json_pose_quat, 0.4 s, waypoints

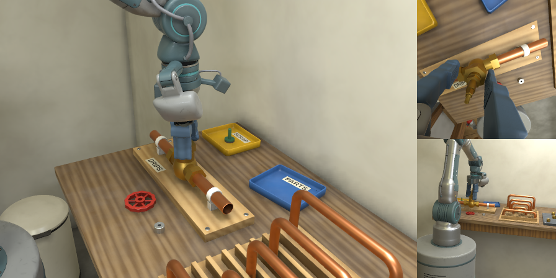R 451 -63 90, 0 -1 -100, -62 -78 0, 53. Camera 164 -662 458, 44 77 -46, 87 -49 0
{"arm": {"position": [0.451, -0.063, 0.090], "rotation": [0.003, 0.944, -0.329, 0.002], "gripper": 0.053}}

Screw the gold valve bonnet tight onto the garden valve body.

{"arm": {"position": [0.453, -0.062, 0.090], "rotation": [0.002, 0.953, -0.302, 0.005]}}
